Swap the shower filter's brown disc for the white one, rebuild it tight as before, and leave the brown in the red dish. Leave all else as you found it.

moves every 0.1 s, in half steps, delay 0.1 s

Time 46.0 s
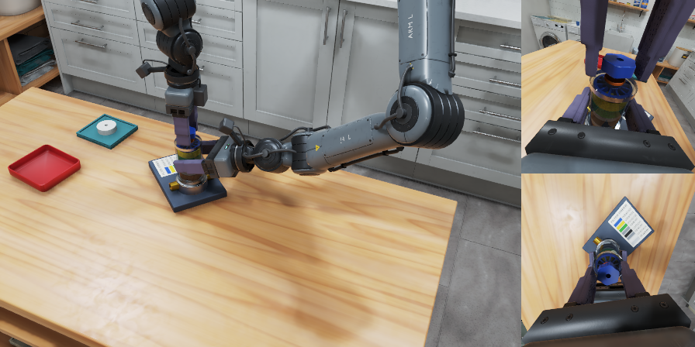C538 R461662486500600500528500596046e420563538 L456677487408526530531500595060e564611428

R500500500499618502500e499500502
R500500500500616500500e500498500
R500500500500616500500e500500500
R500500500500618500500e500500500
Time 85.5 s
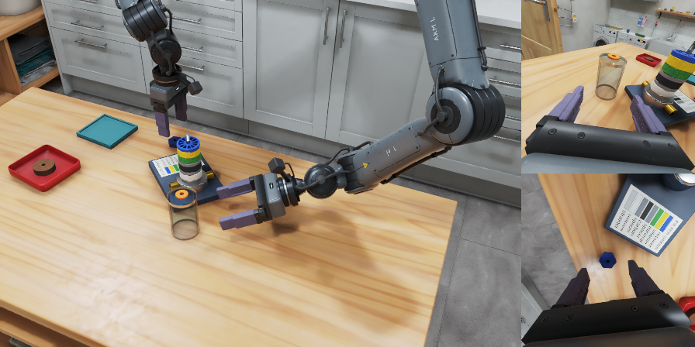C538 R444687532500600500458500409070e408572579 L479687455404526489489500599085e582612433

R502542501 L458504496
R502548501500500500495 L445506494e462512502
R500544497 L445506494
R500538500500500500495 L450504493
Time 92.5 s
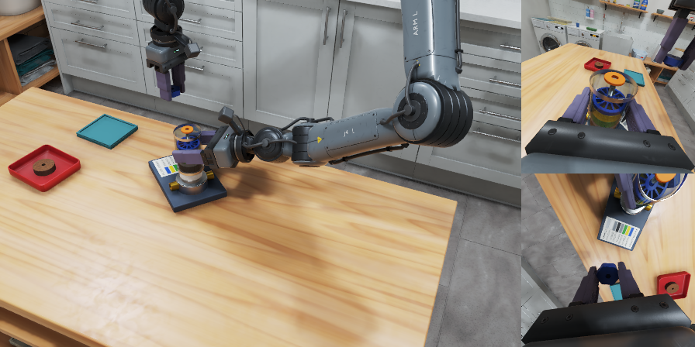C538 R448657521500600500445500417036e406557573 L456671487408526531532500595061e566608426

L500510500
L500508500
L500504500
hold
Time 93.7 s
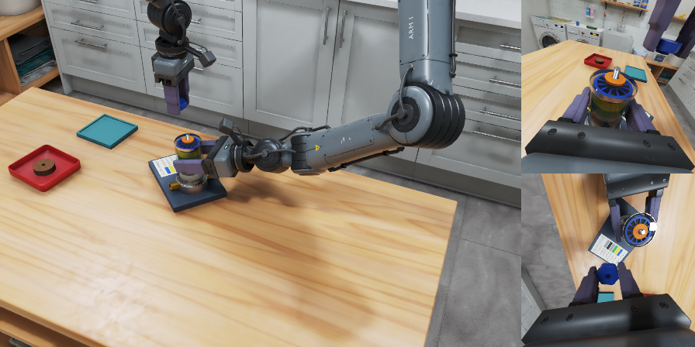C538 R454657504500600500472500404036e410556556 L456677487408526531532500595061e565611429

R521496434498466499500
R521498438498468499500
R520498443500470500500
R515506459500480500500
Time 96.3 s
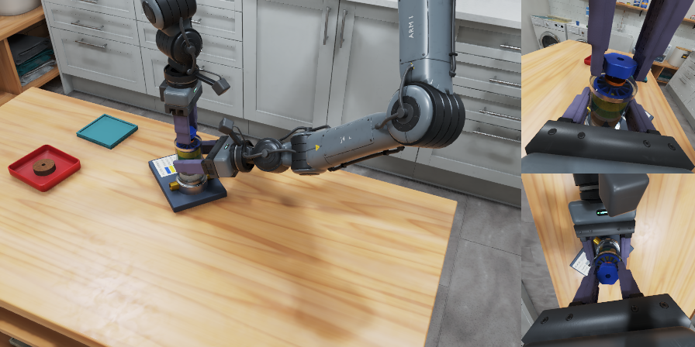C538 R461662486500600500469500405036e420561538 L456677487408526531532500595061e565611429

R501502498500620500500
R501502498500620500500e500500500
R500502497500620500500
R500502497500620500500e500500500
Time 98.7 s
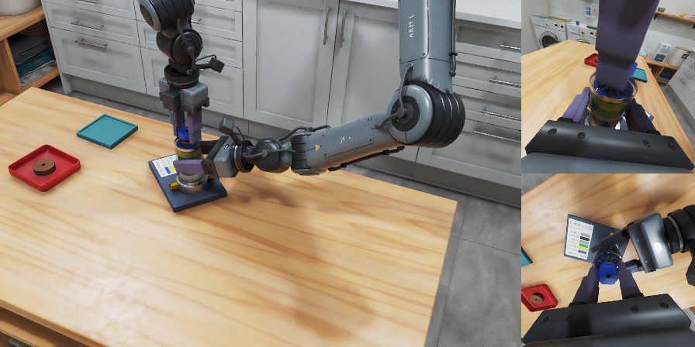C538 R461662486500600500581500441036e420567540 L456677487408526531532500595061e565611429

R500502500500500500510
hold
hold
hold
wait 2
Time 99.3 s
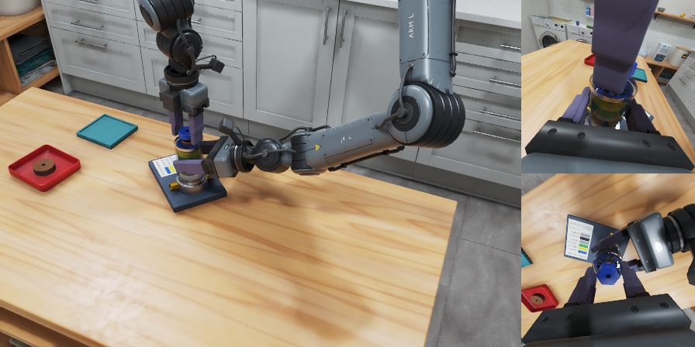C538 R461662486500600500580500440046e420567540 L456677487408526530532500595061e565611429

R500500500500472500500
R500500500500424500500e501476488
R500500500500392500500
R500500500501384498500
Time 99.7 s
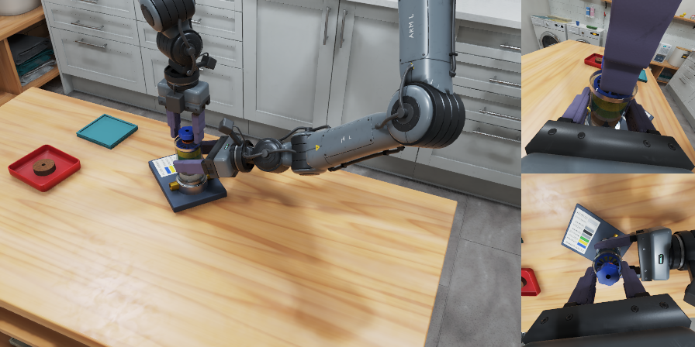C538 R461663486500600500597500474046e420565539 L456677487408526531532500595061e565611429

R500500500501382498500e505464484
R501498498500382500500
R500498500500382500500
R500500500500382500500
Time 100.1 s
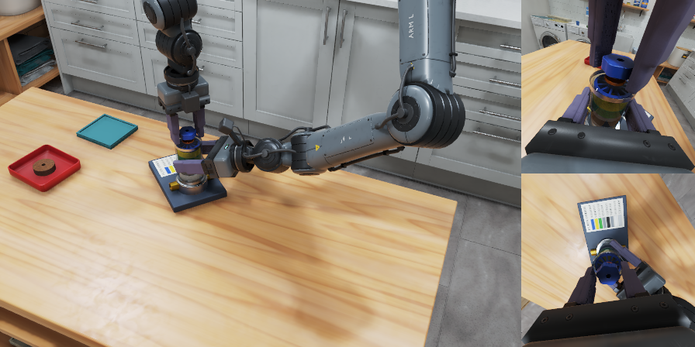C538 R461662486500600500581500559046e421558536 L456677487408526530532500595061e565611429

R500500500500382500500e510462483
R500500500500382500500
R500500500500382500500
R500500500500382500500e517464480
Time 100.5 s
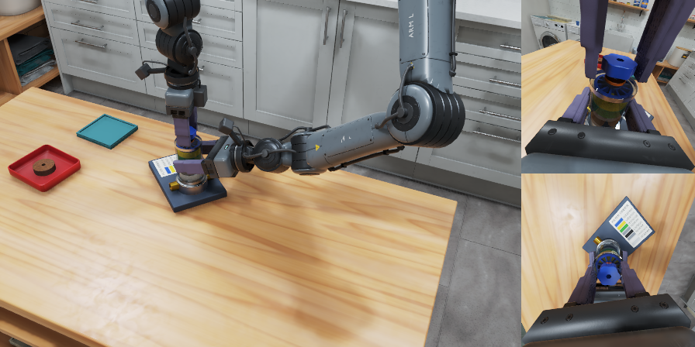C538 R461663486500600500504500600046e423550532 L456677487408526531532500595061e565611429

R500500500500382500500
R500498500500382500500e519460481
R500498500498382499500
R500500500500382500500e527462477
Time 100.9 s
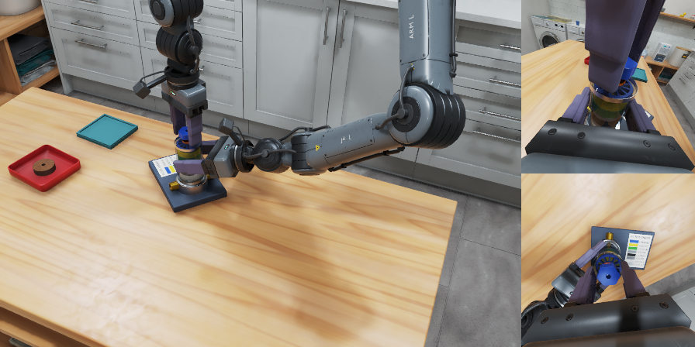C538 R461662486500600500424500565046e427542528 L456677487408526530532500595061e565611428

R500500500500382500500e519478484
R500498500500382500500e505492496
R499500502500382500500e500498500
R500500500500380500500e500500500
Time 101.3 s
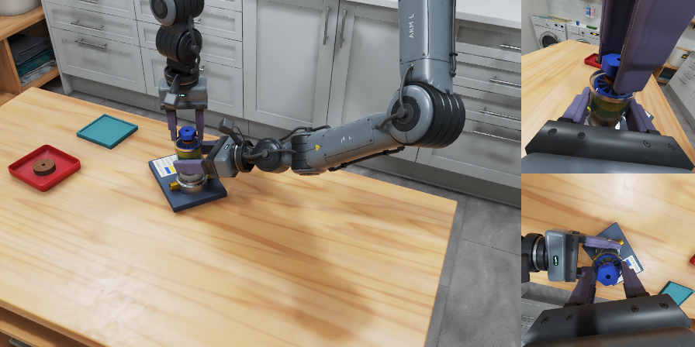C538 R461662486500600500402500482046e430537525 L456677487408526531532500595061e565611429

R501500498500382500500e500500500
R500500500500382500500e500500500
R500500500500382500500e500498500
R500500500500382500500e499500502
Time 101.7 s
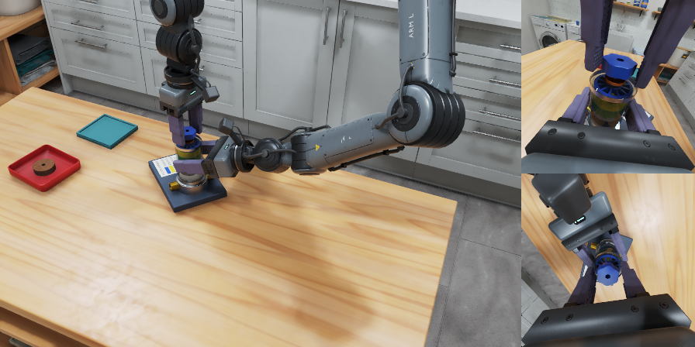C538 R461662486500600500454500411046e430537525 L456677487408526531532500595061e565611429

R500500500500408500500e500504500
R500500500500456500500
hold
hold
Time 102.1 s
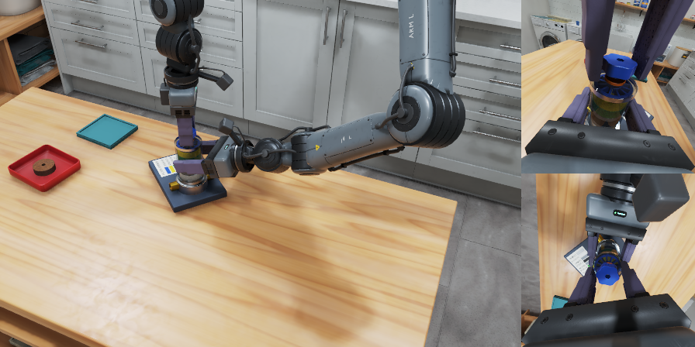C538 R461662486500600500505500400046e430537525 L456677487408526531532500595061e565611429

R500500500500500500495
hold
R500500500500500500495
hold
R500500500500502500495
R500500500500500500495
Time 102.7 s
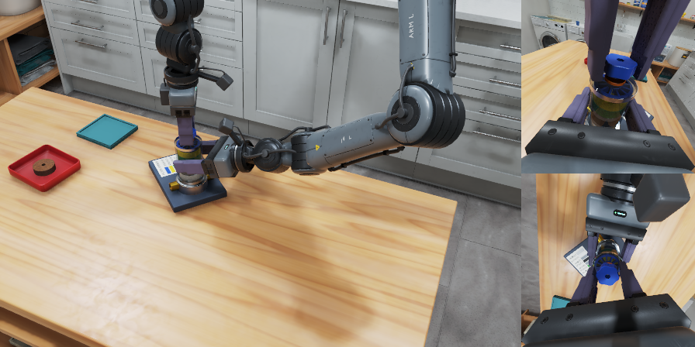C538 R461662486500600500505500400041e430537525 L456677487408526530532500595061e565611429

hold
R500498500500500500495
hold
R500500500500500500495
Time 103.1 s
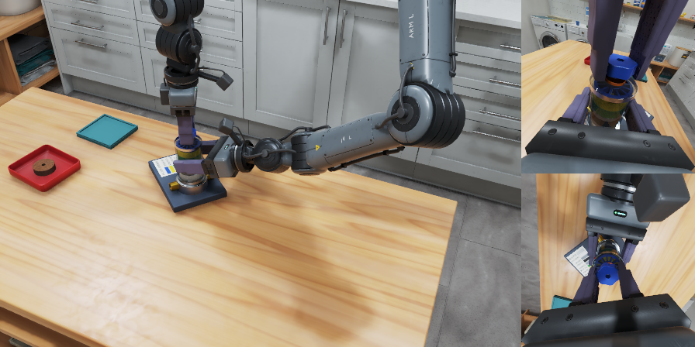C538 R461662486500600500505500400036e430537525 L456677487408526531532500595061e565611429

hold
R500500500500500500495
R501500498500508500504e495508504
R501500498500548500500e476536519
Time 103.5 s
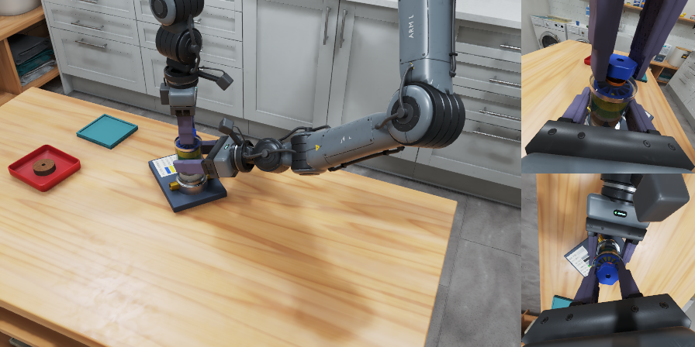C538 R461662486500600500504500400035e430537525 L456677487408526531532500595061e565611429

R501500498500592500500
R500500500500612500500
R500500500500616500500
R501500498500614500500
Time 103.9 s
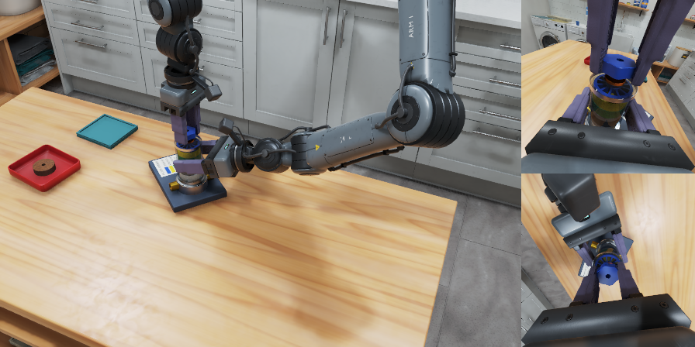C538 R461662486500600500441500420035e425545530 L456677487408526531532500595061e565611429

R501500498500614500500
R501500498498614499500
R501500498498614499500
R501500498500614500500
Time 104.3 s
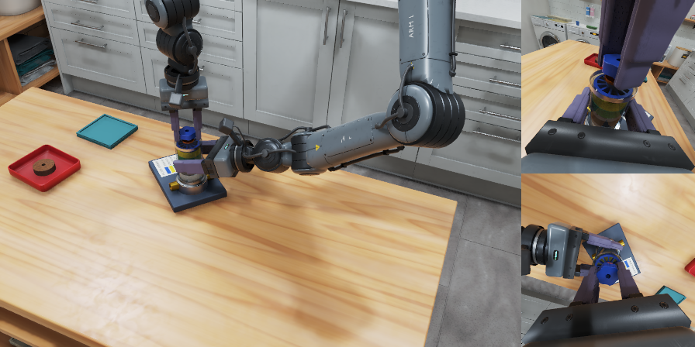C538 R461662486500600500400500493035e422553534 L456677487408526531532500595061e565611429

R500500497500614500500e493532517
R500500497498614499500e496518509
R498500499498614499500
R498500499500616500500
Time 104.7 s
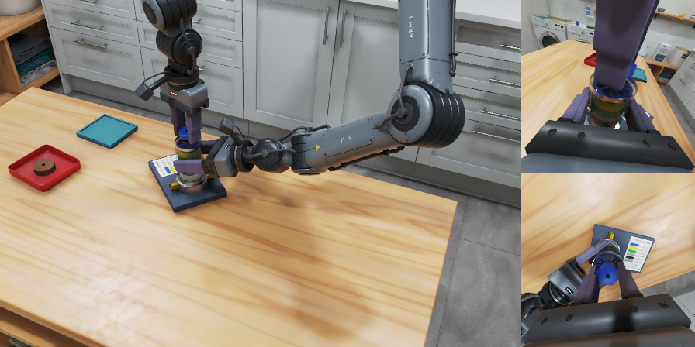C538 R461662486500600500430500571035e420560537 L456677487408526531532500595061e565611429

R498500499500616500500e498528513
R498500499500614500500e498510506
R498500499500614500500e500492497
R498500499500614500500
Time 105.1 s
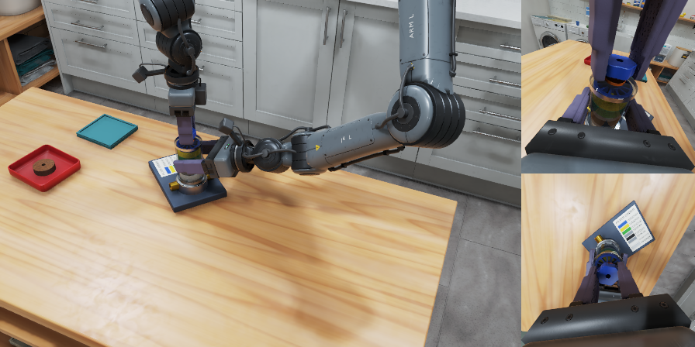C538 R461662486500600500510500600035e420564539 L456677487408526531532500595061e565611429

R498500499500614500500e500498500
R498500499499614502500e500498500
R498500499500614500500e500498500
R498500499500616500500e500502500
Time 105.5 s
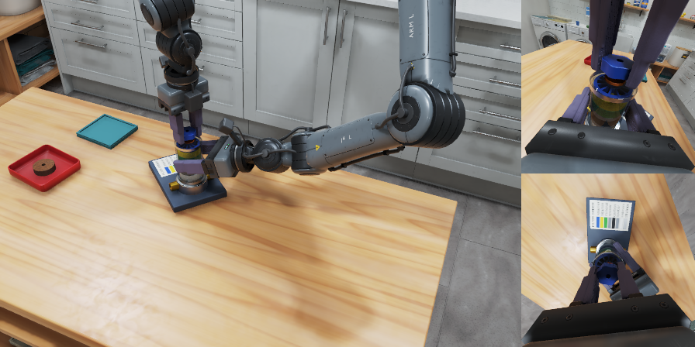C538 R461662486500600500582500557035e420564539 L456677487408526531532500595061e565611429

R498500499500614500500e502494494
R500500500500614500500
R500500500500606500500e501516506
R500500500500566500500
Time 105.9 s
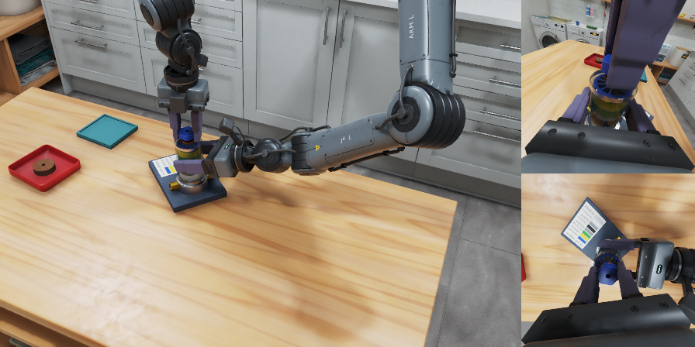C538 R461662486500600500597500475035e420565539 L456677487408526531532500595061e565611428

R500500500500524500500
hold
hold
R500500500500498500511
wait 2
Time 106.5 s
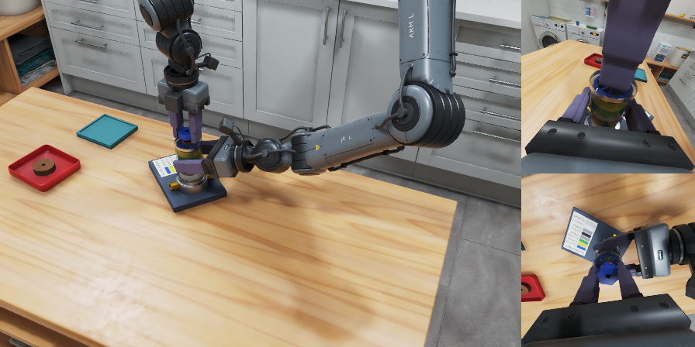C538 R461662486500600500590500456035e420566540 L456677487408526531532500595061e565611429

hold
hold
hold
R500500500500492500500
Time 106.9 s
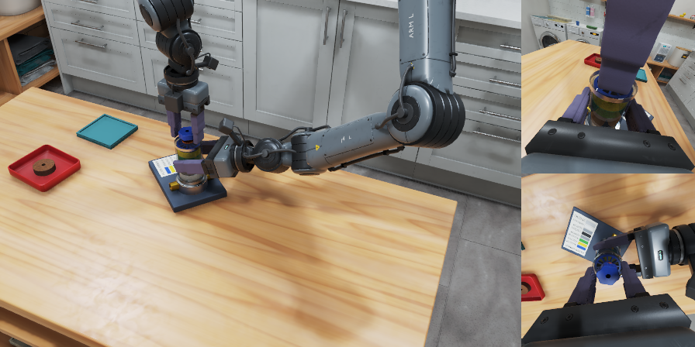C538 R461663486500600500590500457046e420566540 L456677487408526531532500595061e565611429

R500500500500450500500
R500500500500406500500
R498500499500386500500e503468485
R498500499500382500500
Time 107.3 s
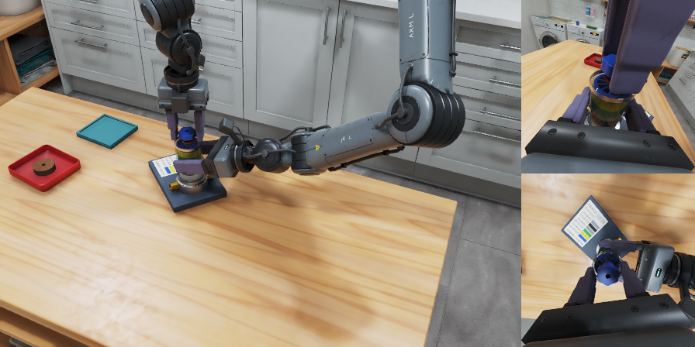C538 R461663486500600500600500503046e420564539 L456677487408526531532500595061e565611429

R500500500500382500500e506462482
R502500501500382500500
R500498500499382502500
R500500500500382500500e511462481
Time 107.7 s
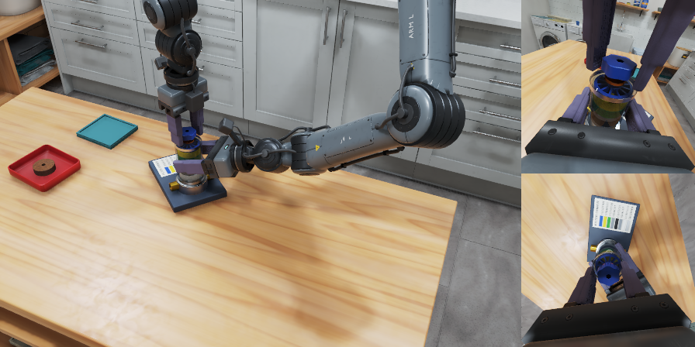C538 R461663486500600500560500580046e421556535 L456677487408526530532500595061e565611429

R500500500500382500500
R498500499500382500500
R500500500500382500500e517464480
R500500500500380500500
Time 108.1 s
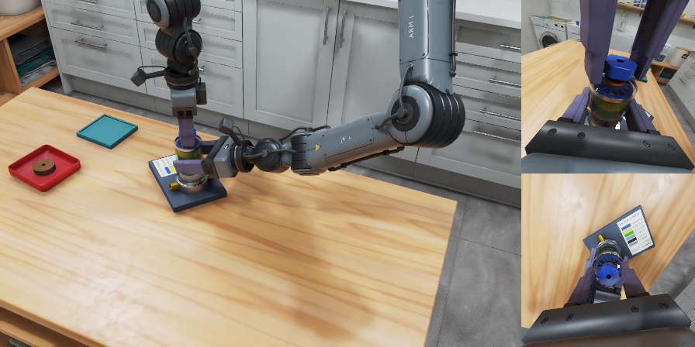C538 R461663486500600500475500597046e423548531 L456677487408526530532500595061e565611429

R502498501500382500500e519460481
R500498500500382500500
R500500500500382500500e527462477
R500500500500382500500e513480489
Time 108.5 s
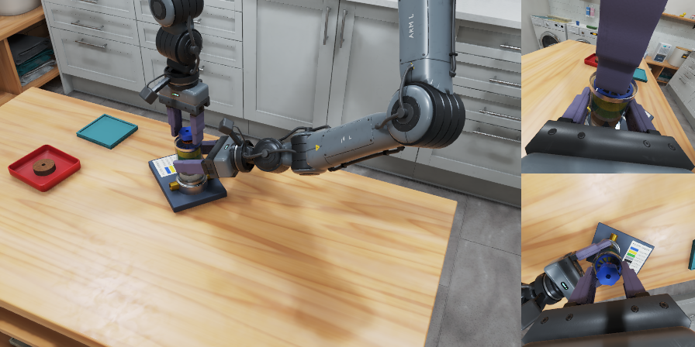C538 R461663486500600500408500540046e428540527 L456677487408526531532500595061e565611429

R500500500500382500500e505492496
R500500500500382500500e504494498
R500500500501382498500e500500500
R500500500501382498500e495504504
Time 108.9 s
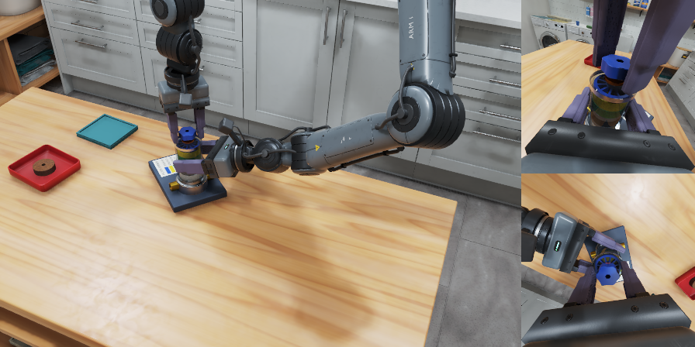C538 R461663486500600500412500453046e431537525 L456677487408526531532500595061e565611428

R500500500500382500500e500498500
R501500498500382500500e500498500
R501500498500382500500e500498500
R500500500500390500500e505492496
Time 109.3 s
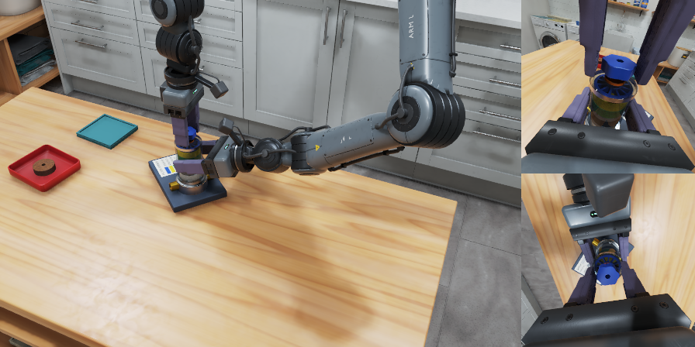C538 R461663486500600500481500402046e430537525 L456677487408526531532500595061e565611429

R500500500500430500500
R500500500500476500500
hold
hold
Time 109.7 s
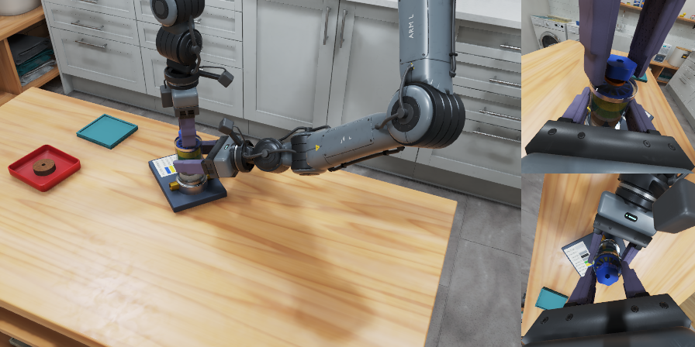C538 R461663486500600500523500403046e432536524 L456677487408526531532500595061e565611429

R500500500500500500495
hold
R500500500500500500495
hold
R500500500500500500495
hold
R500500500500500500495
hold
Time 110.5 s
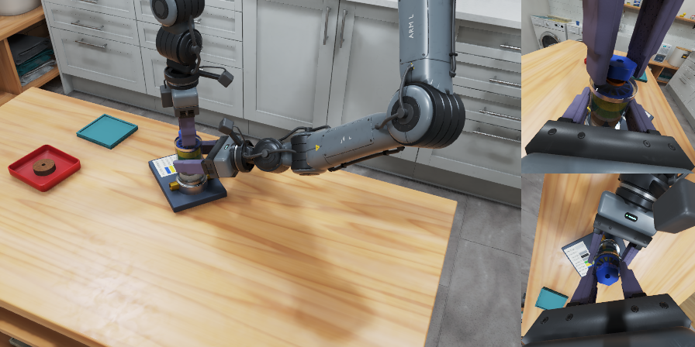C538 R461663486500600500523500403041e432536524 L456677487408526531532500595061e565611429

hold
R500500500500500500495
hold
R500500500500500500495
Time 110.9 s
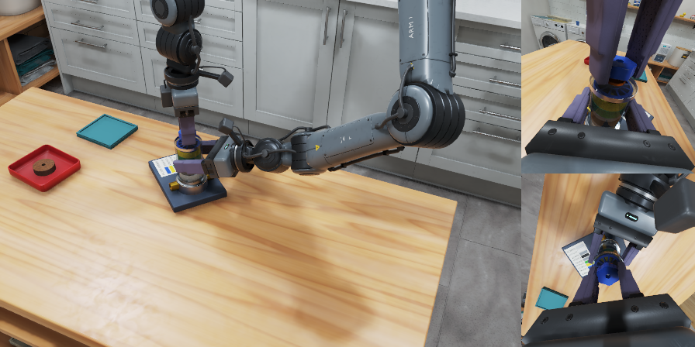C538 R461663486500600500523500403036e432536524 L456677487408526531532500595061e565611429

R501500498500528500504e478526516
R501500498500574500500
R501500498498606499500
R501500498498618499500
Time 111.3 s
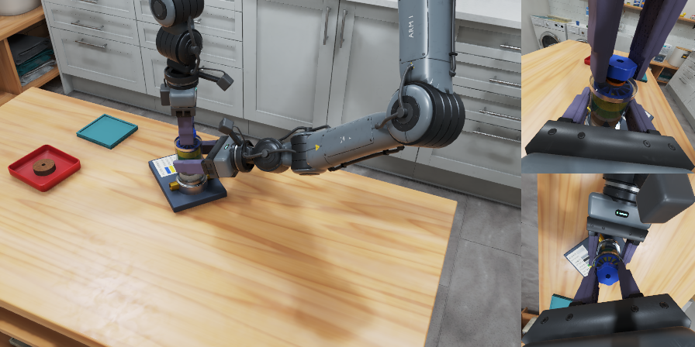C538 R461663486500600500497500400035e428540527 L456677487408526531532500595061e565611429

R501500498500620500500
R501500498500618500500
R501500498498616499500
R501500498500616500500
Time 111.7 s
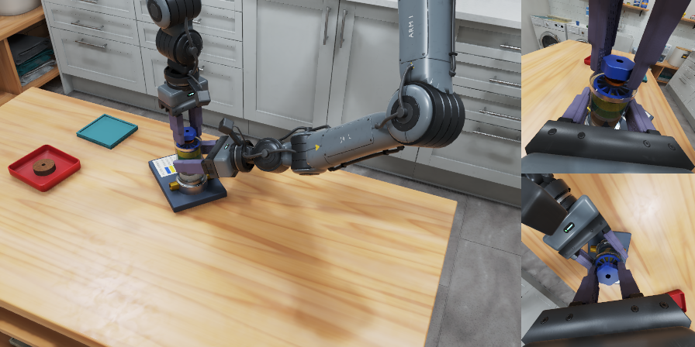C538 R461663486500600500420500440035e423549532 L456677487408526531532500595061e565611429

R500500497500618500500
R500500497500618500500
R500500497499618502500
R500500497499618502500e497518508
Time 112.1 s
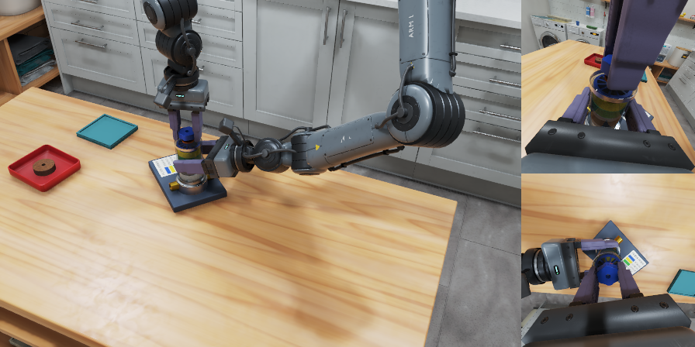C538 R461663486500600501403500524035e421558536 L456677487408526530532500595061e565611429

R500500497500618500500
R498500499500618500500
R498500499500618500500e497522510
R498500499500618500500e500508503
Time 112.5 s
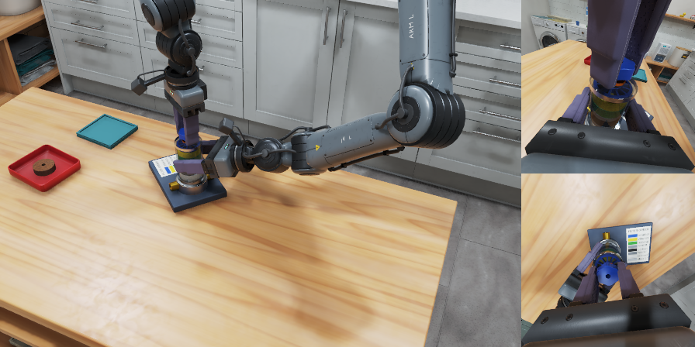C538 R461663486500600500458500591035e420564539 L456677487408526531532500595061e565611428

R498500499500618500500e501498498
R498500499500618500500e501498498
R498500499500618500500e501500498
R498500499500618500500e501502498
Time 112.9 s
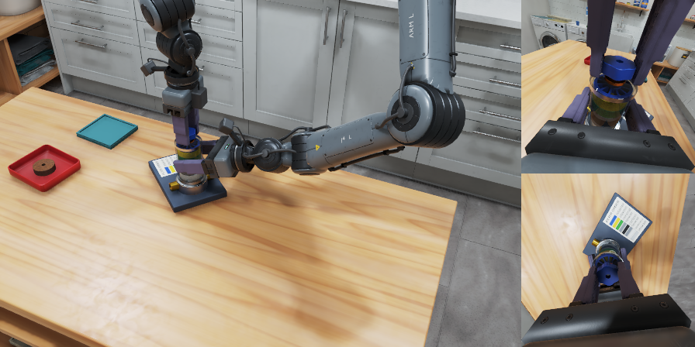C538 R461663486500600500544500590035e420564539 L456677487408526531532500595061e565611429

R500500500500618500500e501502498
R500500500500620500500e501492496
R500500500500618500500e501500498
R500500500501618498500
